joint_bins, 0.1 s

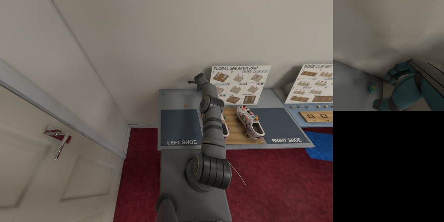R joints 13 78 17 37 -52 38 47, 713 -128 849, -1 -9 -100, 88 -48 4, 42, tips 12 12 105, 20 66 106, 6 67 105. Torso joints 576. Base. Head 0 56. Camera 11 159 1537, 56 0 -83, 0 -100 0

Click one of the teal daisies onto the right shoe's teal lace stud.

126 132 127 125 127 127 130 136 128 128 128 128 128 128 128 128 128 128 128 128 128 128 128
